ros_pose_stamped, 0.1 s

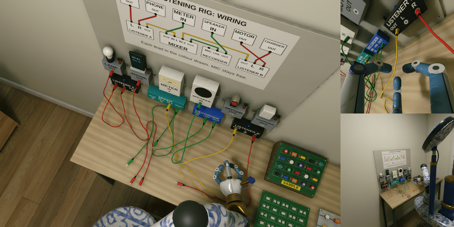R 530 -225 102, 85 42 -33, -21 -31 -93, 26, tips 0 -21 133, 18 10 132, -18 11 132. Base. Camera 199 -93 1282, 35 13 -93, 38 -92 1
pose: {position: {x: 0.5299, y: -0.2247, z: 0.1025}, orientation: {x: -0.730, y: 0.365, z: -0.349, w: 0.461}}
gripper: {position: 0.0259}
thumb: {thumb_x: 0.0000, thumb_y: -0.0210, thumb_z: 0.1328}
index: {index_x: 0.0180, index_y: 0.0104, index_z: 0.1323}
middle: {middle_x: -0.0181, middle_y: 0.0105, middle_z: 0.1325}
base: {forward: 0.0000, left: 0.0000, turn_left: 0.000}

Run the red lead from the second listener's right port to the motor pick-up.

pose: {position: {x: 0.4984, y: -0.1990, z: 0.0940}, orientation: {x: -0.812, y: 0.278, z: -0.268, w: 0.437}}
gripper: {position: 0.0257}
thumb: {thumb_x: 0.0000, thumb_y: -0.0207, thumb_z: 0.1327}
index: {index_x: 0.0177, index_y: 0.0101, index_z: 0.1322}
middle: {middle_x: -0.0182, middle_y: 0.0104, middle_z: 0.1324}
base: {forward: -0.0001, left: 0.0000, turn_left: 0.000}
